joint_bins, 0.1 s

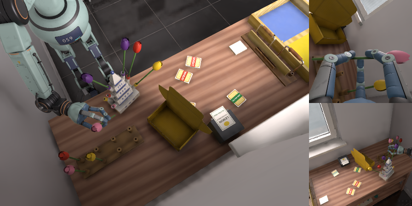R joints 20 53 91 -64 -73 89, 679 -35 221, 77 63 -9, 59 -66 47, 18, tips 0 -23 146, 20 10 147, -5 3 143. Torso joints 278. Base. Camera 984 46 1007, -32 16 -93, 52 86 -3

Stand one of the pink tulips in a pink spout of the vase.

130 127 132 127 126 134 7 128 128 128 128 128 128 128 128 128 128 128 128 128
